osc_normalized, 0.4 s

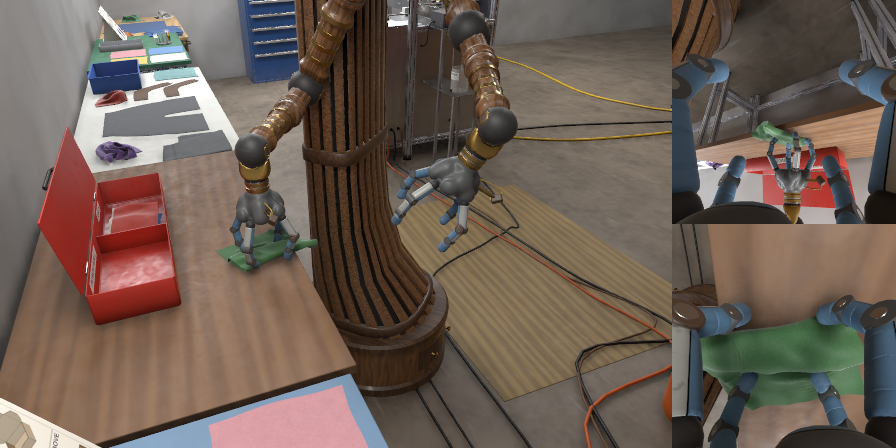R -48 -623 870, 3 -1 -100, -99 -13 -2, 105, tips 0 -62 179, 61 0 178, 1 62 179, -62 -1 179. L 331 -479 983, -50 -14 -86, 78 -51 -36, 160, tips 0 89 179, 90 0 179, 0 -90 179, -90 0 179. Base. Camera 654 -1505 1599, -42 75 -51, 88 47 -3

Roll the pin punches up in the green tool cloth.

[0.018, -0.024, 0.001, 0.000, -0.002, -0.221, -0.06, 0.000, 0.000, 0.000, 0.000, 0.000, 0.000, 0.000, 0.000, 0.000, 0.000, 0.000, 0.000, 0.000, 0.000, 0.000, 0.000, 0.000, 0.000, -0.63, 0.000, 0.000, 0.000, 0.000, 0.000, 0.000, 0.000, 0.000, 0.000, 0.000, 0.000, 0.000, 0.000, 0.000, 0.000]
